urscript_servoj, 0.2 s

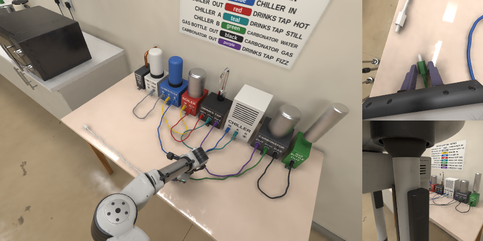R joints -81 97 113 97 -76 -83 -139, 616 384 16, -19 37 -91, 87 49 2, 28. Torso joints 671. Base. Camera 336 184 829, 55 35 -76, 57 -82 3
servoj([-1.4074, 1.6969, 1.9774, 1.7010, -1.3312, -1.4555, -2.4204])
rq_move(191)
set_torso([0.671])
set_base([0.000, 0.000, 0.0000])

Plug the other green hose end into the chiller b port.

rq_move(255)
